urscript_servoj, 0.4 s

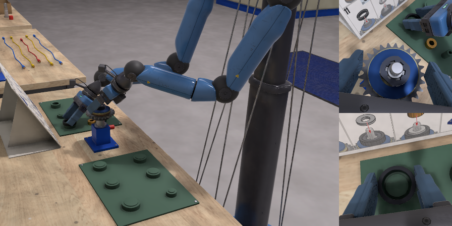R joints 24 10 76 21 -46 149, 610 -385 34, 69 -2 -72, -3 -100 0, 55. L joints -36 19 85 16 -63 158, 544 -194 160, 38 -58 -72, -84 -55 0, 94. Torso joints 801. Base. Camera 1062 1208 782, -46 -79 -40, -87 49 3
servoj([0.4124, 0.1669, 1.3240, 0.3676, -0.7996, 2.5999]) # right
rq_move(106) # right
servoj([-0.6356, 0.3359, 1.4815, 0.2770, -1.0947, 2.7505]) # left
rq_move(1) # left
set_torso([0.801])
set_base([0.000, 0.000, 0.0000])

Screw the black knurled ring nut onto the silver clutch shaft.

servoj([0.3917, 0.1238, 1.5277, 0.3255, -0.9518, 2.6648]) # right
rq_move(133) # right
servoj([-0.6022, 0.2537, 1.6723, 0.2813, -1.2042, 2.7579]) # left
rq_move(0) # left
set_base([0.000, 0.000, -0.0001])
